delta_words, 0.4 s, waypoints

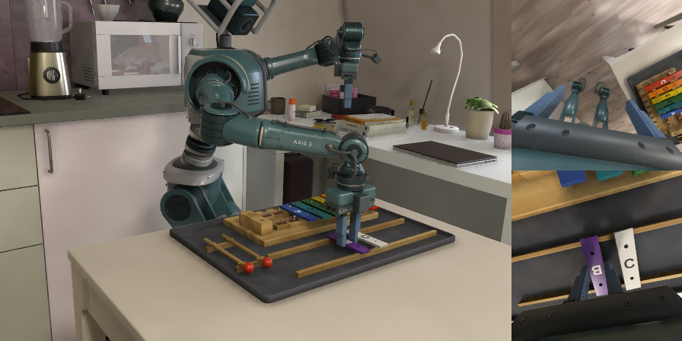R 216 458 1131, 0 100 0, 82 0 57, 26. L 289 221 1675, 0 100 0, -14 0 -99, 110. Base. Camera 1334, 1 26 97, 100 -2 0

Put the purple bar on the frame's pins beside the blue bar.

R up 20 away 1 tipaway 0 close 8 B500500500
